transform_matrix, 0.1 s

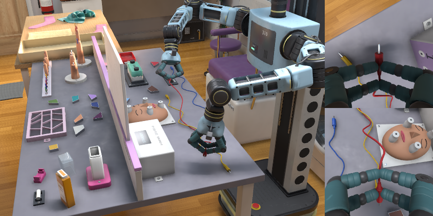R 500 -86 900, 23 50 -84, 97 -18 15, 0, tips 19 -4 109, 19 7 109, -19 10 107, -19 -8 106. L 541 411 861, 16 -5 -99, 86 -49 16, 2, tips 19 10 107, 19 -8 106, -19 -5 108, -19 5 109. Base. Camera 936 1321 1561, -24 -85 -47, -96 29 -4
right matrix: 0.074 0.971 0.226 0.500 0.848 -0.181 0.499 -0.086 0.525 0.154 -0.837 0.900; gripper: 0.000; thumb: 0.019 -0.004 0.109; index: 0.019 0.007 0.109; middle: -0.019 0.010 0.107; ring: -0.019 -0.008 0.106
left matrix: 0.493 0.855 0.158 0.541 0.869 -0.493 -0.045 0.411 0.039 0.159 -0.986 0.861; gripper: 0.002; thumb: 0.019 0.010 0.107; index: 0.019 -0.008 0.106; middle: -0.019 -0.005 0.108; ring: -0.019 0.005 0.109
base: 0.000 0.000 0.000

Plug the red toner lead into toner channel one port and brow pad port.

right matrix: 0.066 0.933 0.354 0.541 0.551 -0.329 0.767 -0.075 0.832 0.145 -0.536 0.926; thumb: 0.019 0.012 0.093; index: 0.019 -0.017 0.082; middle: -0.019 -0.010 0.087; ring: -0.019 0.010 0.088
left matrix: 0.710 0.677 0.192 0.540 0.696 -0.717 -0.045 0.404 0.107 0.166 -0.980 0.868; gripper: 0.000; thumb: 0.019 -0.003 0.095; index: 0.019 0.010 0.088; middle: -0.019 0.017 0.084; ring: -0.019 -0.017 0.085
